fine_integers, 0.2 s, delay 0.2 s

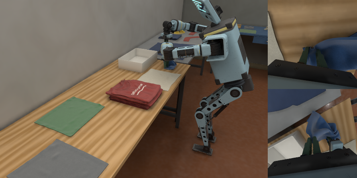R 569 -121 181, -1 0 -100, -97 24 1, 6. L 502 14 17, 0 -4 -100, -30 -95 4, 26. Base. Camera -134 1896 813, 41 -78 -47, -88 -47 0
56883,-12112,18099,19400,-24682,-94,632,50211,1400,1694,30672,-4681,39,2575,0,0,0

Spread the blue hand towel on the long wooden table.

56933,-12110,18101,19383,-24699,-89,533,50083,973,1395,30651,-4815,37,1413,-5,-18,-1
